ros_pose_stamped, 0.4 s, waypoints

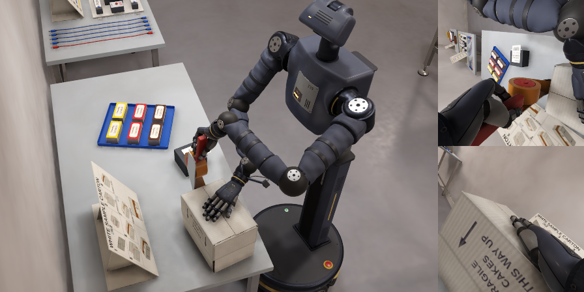R 496 96 135, 41 20 -89, 81 38 45, 30, tips 56 104 74, 26 144 97, 4 154 102, -18 145 97, -40 122 85. L 525 -59 349, 65 5 -76, 36 86 36, 13, tips 25 -33 124, 15 -63 125, 4 -58 124, -10 -40 109, -20 -30 93. Base. Camera 1052 1057 1648, -34 -62 -71, -89 46 2
right_pose: {position: {x: 0.4957, y: 0.0963, z: 0.1351}, orientation: {x: 0.520, y: 0.822, z: 0.198, w: 0.122}}
right_gripper: {position: 0.0299}
right_thumb: {thumb_x: 0.0558, thumb_y: 0.1039, thumb_z: 0.0744}
right_index: {index_x: 0.0265, index_y: 0.1437, index_z: 0.0969}
right_middle: {middle_x: 0.0040, middle_y: 0.1538, middle_z: 0.1017}
right_ring: {ring_x: -0.0179, ring_y: 0.1451, ring_z: 0.0973}
right_little: {little_x: -0.0400, little_y: 0.1223, little_z: 0.0854}
left_pose: {position: {x: 0.5249, y: -0.0588, z: 0.3486}, orientation: {x: 0.240, y: 0.908, z: 0.113, w: 0.326}}
left_gripper: {position: 0.0128}
left_thumb: {thumb_x: 0.0250, thumb_y: -0.0330, thumb_z: 0.1237}
left_index: {index_x: 0.0151, index_y: -0.0634, index_z: 0.1254}
left_middle: {middle_x: 0.0043, middle_y: -0.0583, middle_z: 0.1235}
left_ring: {ring_x: -0.0104, ring_y: -0.0396, ring_z: 0.1092}
left_little: {little_x: -0.0198, little_y: -0.0304, little_z: 0.0926}
base: {forward: 0.0000, left: 0.0000, turn_left: 0.000}

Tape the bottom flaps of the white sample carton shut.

right_pose: {position: {x: 0.4951, y: 0.0927, z: 0.1207}, orientation: {x: 0.524, y: 0.826, z: 0.175, w: 0.111}}
right_gripper: {position: 0.0152}
right_thumb: {thumb_x: 0.0552, thumb_y: 0.1035, thumb_z: 0.0754}
right_index: {index_x: 0.0266, index_y: 0.1386, index_z: 0.1017}
right_middle: {middle_x: 0.0045, middle_y: 0.1464, middle_z: 0.1095}
right_ring: {ring_x: -0.0167, ring_y: 0.1401, ring_z: 0.1021}
right_little: {little_x: -0.0401, little_y: 0.1207, little_z: 0.0874}
left_pose: {position: {x: 0.5262, y: -0.0557, z: 0.3535}, orientation: {x: 0.275, y: 0.899, z: 0.140, w: 0.310}}
left_gripper: {position: 0.0004}
left_thumb: {thumb_x: 0.0142, thumb_y: -0.0635, thumb_z: 0.1092}
left_index: {index_x: 0.0199, index_y: -0.0377, index_z: 0.1152}
left_middle: {middle_x: 0.0046, middle_y: -0.0521, middle_z: 0.1214}
left_ring: {ring_x: -0.0086, ring_y: -0.0352, ring_z: 0.1047}
left_little: {little_x: -0.0185, little_y: -0.0291, little_z: 0.0910}
base: {forward: -0.0001, left: 0.0000, turn_left: 0.000}
